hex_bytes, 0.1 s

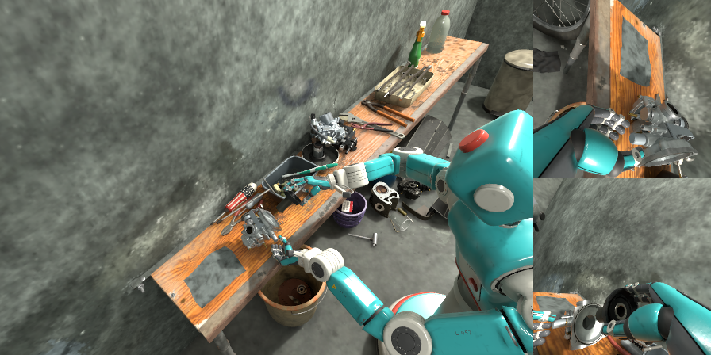R 32 624 539, -68 59 -43, -73 -61 30, 50, tips 8 17 84, 14 76 79, 2 78 81, -10 76 78, -12 21 48. L -31 696 455, -45 0 89, 50 -83 25, 25, tips 10 -14 82, 14 -48 83, 3 -49 83, -8 -48 80, -19 -50 72. Camera 1314, -6 70 71, 100 9 0

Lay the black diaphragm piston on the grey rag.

87D85F8127F28238A47298008008008008008008008008008008008008008008008137F273D8158167FF9B5800800800800800800800800800800800800800800800
